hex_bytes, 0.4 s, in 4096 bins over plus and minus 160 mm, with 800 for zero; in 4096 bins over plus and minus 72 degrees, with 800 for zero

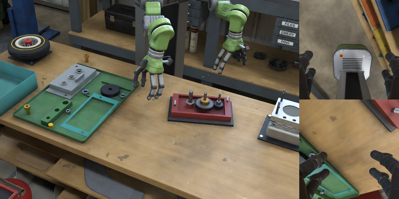R 3 887 1256, -21 97 -14, 57 1 -82, 78, tips 18 -47 147, 18 47 147, -18 47 146, -18 -47 147. L 395 953 1565, 0 100 0, -84 0 -54, 126, tips 18 74 147, 18 -74 147, -18 -74 147, -18 74 147. Base. Camera 984, 1 60 80, 100 -2 0

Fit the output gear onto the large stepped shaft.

5684318B57D08D1733608800800800800800800800800800800800800805804802800800800000800800800800800800800800800800800800800800800
